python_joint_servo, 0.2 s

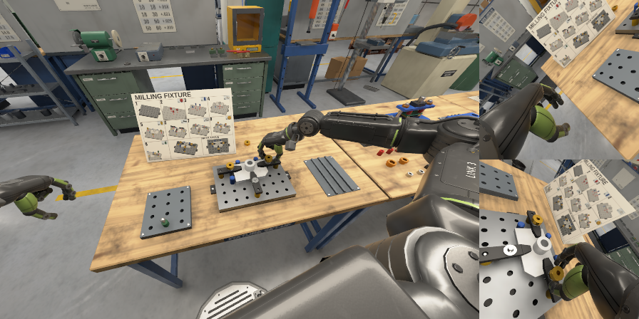R joints 95 74 -110 104 91 -39 -5, 480 -324 95, 0 0 -100, 83 55 0, 34, tips 15 22 124, 24 71 125, 7 71 125, -10 41 65, -22 40 58. L joints 97 75 -99 106 88 -51 7, 490 332 161, -1 0 -100, -90 43 1, 39, tips 15 -20 124, 24 -74 125, 6 -74 125, -10 -40 66, -21 -39 59. Torso joints 462. Base. Head -23 46. Camera 97 -31 572, 64 -27 -72, -39 -92 0
right.servo_j([1.667, 1.296, -1.911, 1.824, 1.585, -0.679, -0.085])
right.gripper.move(0.034)
right.move_thumb(0.015, 0.022, 0.124)
right.move_index(0.024, 0.071, 0.125)
right.move_middle(0.007, 0.071, 0.125)
right.move_ring(-0.010, 0.041, 0.065)
right.move_little(-0.022, 0.040, 0.058)
left.servo_j([1.694, 1.316, -1.723, 1.848, 1.528, -0.893, 0.114])
left.gripper.move(0.039)
left.move_thumb(0.015, -0.020, 0.124)
left.move_index(0.024, -0.074, 0.125)
left.move_middle(0.006, -0.074, 0.125)
left.move_ring(-0.010, -0.040, 0.066)
left.move_little(-0.021, -0.039, 0.059)
torso.move(0.462)
base.move(0.000, 0.000, 0.000)
head.move(-0.401, 0.804)

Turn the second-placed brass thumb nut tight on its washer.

right.servo_j([1.608, 1.256, -1.839, 1.692, 1.917, -0.771, -0.615])
right.move_little(-0.021, 0.039, 0.059)
left.move_middle(0.006, -0.075, 0.125)
